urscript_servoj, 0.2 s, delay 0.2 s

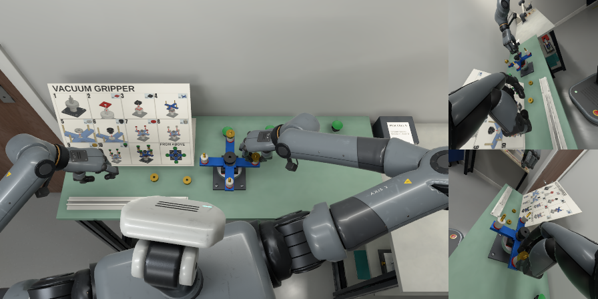R joints 15 113 -39 142 106 -23 -29, 390 -258 149, 1 -1 -100, 51 86 0, 15, tips 14 29 123, 24 58 123, 6 63 125, -14 42 56. L joints 15 76 -15 133 102 -69 -37, 417 184 207, -1 0 -100, -9 100 0, 13, tips 17 -26 108, 26 -67 109, 6 -44 75, -13 -41 66. Torso joints 748. Camera -40 -46 1141, 43 -12 -89, -26 -97 0
servoj([0.2692, 1.9700, -0.6866, 2.4740, 1.8439, -0.4032, -0.4989]) # right
rq_move(214) # right
set_thumb([0.014, 0.029, 0.123]) # right
set_index([0.024, 0.058, 0.123]) # right
set_middle([0.006, 0.063, 0.125]) # right
set_ring([-0.014, 0.042, 0.056]) # right
servoj([0.2591, 1.3223, -0.2544, 2.3281, 1.7836, -1.2052, -0.6405]) # left
rq_move(221) # left
set_thumb([0.017, -0.026, 0.108]) # left
set_index([0.026, -0.067, 0.109]) # left
set_middle([0.006, -0.044, 0.075]) # left
set_ring([-0.013, -0.041, 0.066]) # left
set_torso([0.748])

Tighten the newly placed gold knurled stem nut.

servoj([0.2924, 1.9578, -0.6833, 2.4434, 1.9490, -0.4490, -0.6170]) # right
rq_move(208) # right
set_thumb([0.015, 0.027, 0.123]) # right
set_index([0.025, 0.059, 0.124]) # right
set_middle([0.006, 0.065, 0.125]) # right
servoj([0.2632, 1.3204, -0.2583, 2.3277, 1.7812, -1.2062, -0.6377]) # left
set_middle([0.006, -0.043, 0.074]) # left
